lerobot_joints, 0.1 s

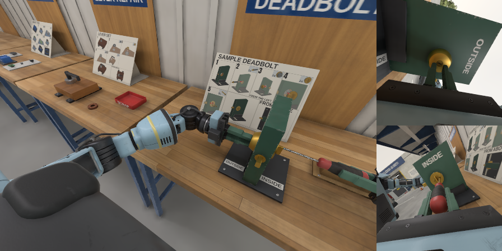R joints 61 20 -5 68 -68 92 -57, 577 -183 137, 2 100 4, 95 -1 -30, 29. L joints 72 33 -49 79 -40 59 7, 557 63 141, -2 -100 0, 0 0 100, 15. Torso joints 432. Base. Camera 172 43 491, 65 39 -65, 52 -86 0
{"right_j1.pos": 61.3, "right_j2.pos": 20.0, "right_j3.pos": -4.9, "right_j4.pos": 68.1, "right_j5.pos": -67.9, "right_j6.pos": 91.5, "right_j7.pos": -56.9, "right_grip.pos": 26, "left_j1.pos": 72.0, "left_j2.pos": 32.8, "left_j3.pos": -49.3, "left_j4.pos": 79.2, "left_j5.pos": -39.9, "left_j6.pos": 59.5, "left_j7.pos": 6.9, "left_grip.pos": 14, "t1.pos": 432.4, "forward.pos": 0.0, "left.pos": 0.0, "turn_left.pos": 0.0}

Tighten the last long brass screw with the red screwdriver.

{"right_j1.pos": 60.5, "right_j2.pos": 22.3, "right_j3.pos": -8.4, "right_j4.pos": 70.5, "right_j5.pos": -65.6, "right_j6.pos": 87.3, "right_j7.pos": -27.4, "right_grip.pos": 0, "left_j1.pos": 72.0, "left_j2.pos": 32.7, "left_j3.pos": -49.3, "left_j4.pos": 79.1, "left_j5.pos": -39.9, "left_j6.pos": 59.6, "left_j7.pos": 6.9, "left_grip.pos": 14, "t1.pos": 432.4, "forward.pos": 0.0, "left.pos": 0.1, "turn_left.pos": 0.0}
